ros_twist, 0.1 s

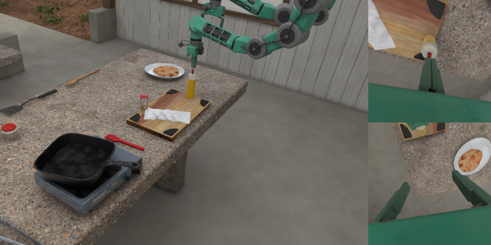R 550 -45 1145, 4 5 -100, 100 8 5, 104. L 544 127 970, -1 0 -100, 8 -100 0, 0. Base. Camera -224 1615 1706, 39 -74 -55, -86 -51 7

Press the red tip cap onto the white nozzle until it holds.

right_twist: {linear: {x: 0.000, y: 0.000, z: 0.000}, angular: {x: 0.00, y: 0.00, z: 0.00}}
right_gripper: {position: 0.104}
left_twist: {linear: {x: 0.000, y: 0.000, z: 0.000}, angular: {x: 0.00, y: 0.00, z: 0.00}}
left_gripper: {position: 0.000}
cmd_vel: {linear: {x: 0.000, y: 0.000}, angular: {z: 0.00}}
